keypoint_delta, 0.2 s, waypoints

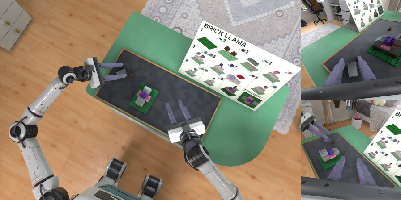R 95 911 143, -22 62 76, 96 0 28, 41. L -143 1015 327, 78 57 26, 32 0 -95, 46. Camera 1877, -1 98 18, 100 1 0

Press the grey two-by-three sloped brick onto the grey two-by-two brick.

R500500500 L500500500500501500500501500
